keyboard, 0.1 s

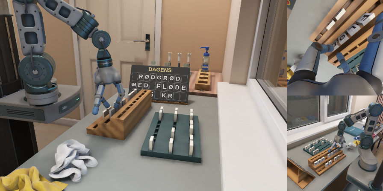R -130 333 830, 11 99 -5, 94 -12 -30, 18, tips 0 -18 157, 126 0 136, 0 19 159, -126 0 136. Base. Camera 449, 0 33 94, 100 -1 0

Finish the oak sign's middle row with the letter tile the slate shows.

> d13 r4 s6 ring 1 0 1
